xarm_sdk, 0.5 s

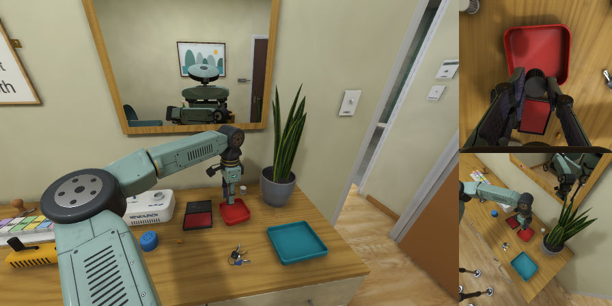R 704 -119 95, 0 1 -100, -99 -11 0, 28. Base. Camera 246 -20 504, 88 -19 -43, -21 -98 0
arm.set_servo_cartesian([704.0, -118.8, 95.2, -179.8, 0.3, -83.7])
arm.set_gripper_position(195)
base.move(0.0, 0.0, 0.0)

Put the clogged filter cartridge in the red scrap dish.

arm.set_servo_cartesian([699.6, -136.7, 83.0, -179.9, 0.2, -87.1])
arm.set_gripper_position(127)
base.move(-0.1, -0.1, 0.0)
